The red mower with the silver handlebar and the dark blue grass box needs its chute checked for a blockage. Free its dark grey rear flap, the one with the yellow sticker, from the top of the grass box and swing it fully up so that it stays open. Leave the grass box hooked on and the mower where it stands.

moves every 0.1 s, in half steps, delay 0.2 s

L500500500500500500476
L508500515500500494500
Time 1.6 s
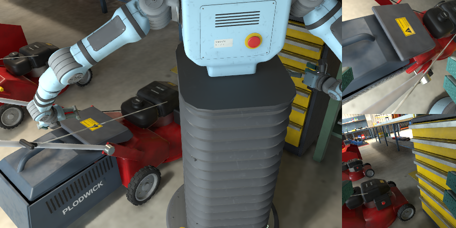C538 R621686552457512590589521540120e641637459 L383704503495576565593480531120e424615456

L517500540502502486500
L526498566501502479500
L532498580498500473500
L530496583492498471500
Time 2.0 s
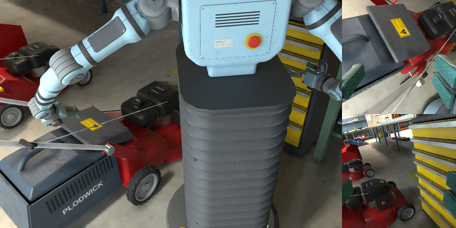C538 R621686552457512590589521540120e641637459 L387704511502575566591471530096e424617459

L522494579486496471500
L511492570482490475500
L499490562477486481500
L488488551476482488500
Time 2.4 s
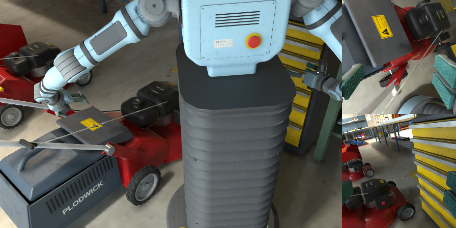C538 R621686552457512590589521540120e641637459 L392703528516579559582456536096e424621469

L479486543477478492500
L473484535477476495500
L467482529479474499500
L468484522482474502500
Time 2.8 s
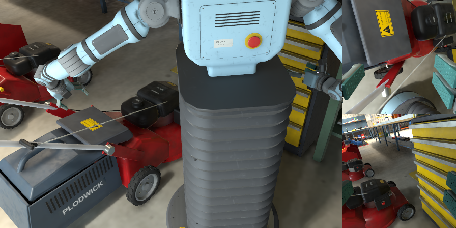C538 R621686552457512590589521540120e641637459 L387700538513588546571459558096e423623479

L474486516486480503500
L483490509492488503500
L492496503497494503500
hold
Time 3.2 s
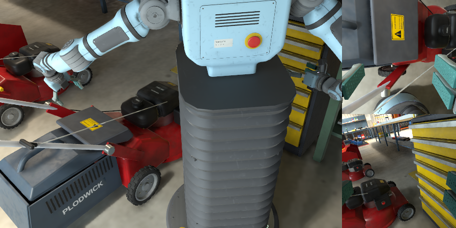C538 R621686552457512590589521540120e641637459 L383697541507592539564466569096e423622485

L500500500
hold
R500502500 L500502500
R500510500e500510500 L500510500e500510500
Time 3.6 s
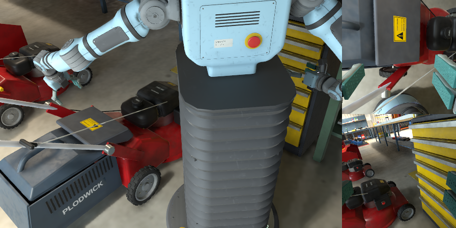C538 R621686552457512590589521540120e641637459 L382697541505592539563466570096e423622484

R500518500e500520500 L501520501e500520500
R500528500e503530500 L500530500e499530499
R500536500e503536500 L500536500e499536499
R500546500e499544501 L500544500e501544501
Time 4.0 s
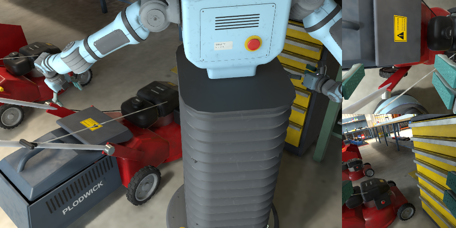C538 R621690552457512590589521540120e641641459 L382701541505592539563466570096e423626485

R500554500e493552504 L500552500e505550510
R500550500e494548503 L500550500e503548508
R500542500e500542500 L500542500e501542501
R500540500e501540499 L499540499e500540500
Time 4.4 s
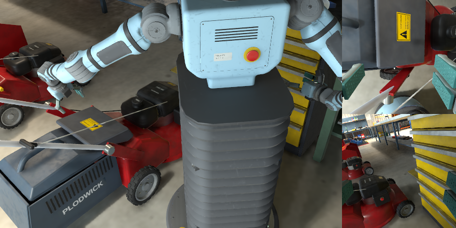C538 R621702552457512590589521540120e639651459 L382713541506592539563466570096e424636486

R500538500e503538500 L499538499e499540499
R501540501e503540500 L500540500e500542500
R501542499e500542500 L500542500e501542501
R500542500e500542500 L500542500e501542501
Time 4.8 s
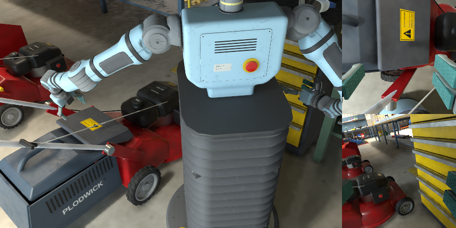C538 R621709552457512590589521540120e640659459 L382720541506592539563466570096e424644486

R500540500e501540499 L500538500e499540499
R500538500e503538500 L500536500e499538499
R500540500e501540499 L500538500e500540500
R500542500e500542500 L500542500e500542503
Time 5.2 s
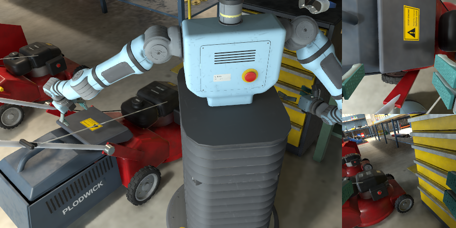C538 R621718552457512590589521540120e640668459 L382729541506592539563466570096e424653486

R500542500e501542499 L500542500e500542500
R500540500e501540499 L500540500e500542500
R500542500e500542500 L500542500e501542501
R500542500e500542500 L500544500e500544503
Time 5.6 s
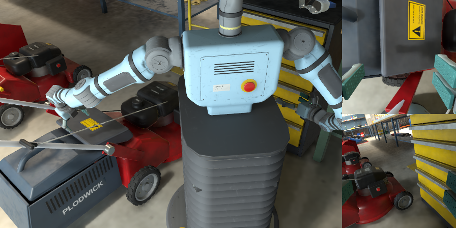C538 R621727552457512590589521540120e640677459 L382738541506592539563466570096e424661486

R500540500e503540500 L500540500e500542500
R501540499e503540500 L500540500e499542499
R500540500e503540500 L500538500e499540499
R500542500e500542500 L500540500e500542500
